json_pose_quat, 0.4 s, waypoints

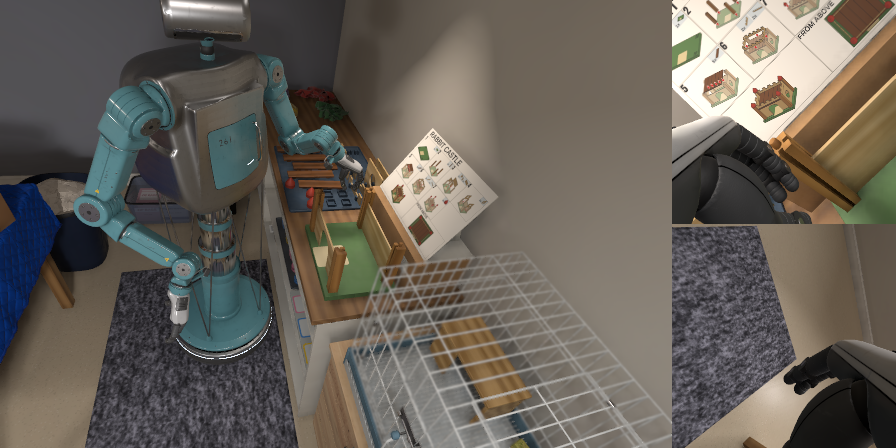R 156 -361 732, -53 -18 -83, 74 -57 -35, 96, tips 15 -12 123, 21 106 124, 4 106 125. L 395 297 1024, 5 6 -100, -73 -67 -7, 20, tips 15 -29 124, 21 -64 125, 4 -64 125. Base. Camera 811 -725 1774, -30 70 -65, 85 51 15
{"right": {"position": [0.156, -0.361, 0.732], "rotation": [0.051, -0.838, -0.459, 0.289], "gripper": 0.096, "thumb": [0.015, -0.012, 0.123], "index": [0.021, 0.106, 0.124], "middle": [0.004, 0.106, 0.125]}, "left": {"position": [0.395, 0.297, 1.024], "rotation": [0.037, -0.915, 0.401, -0.009], "gripper": 0.020, "thumb": [0.015, -0.029, 0.124], "index": [0.021, -0.064, 0.125], "middle": [0.004, -0.064, 0.125]}, "base": [0.000, 0.000, 0.000]}

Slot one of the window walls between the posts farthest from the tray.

{"left": {"position": [0.329, 0.384, 1.007], "rotation": [0.035, -0.920, 0.391, -0.007]}, "base": [0.000, 0.000, 0.001]}
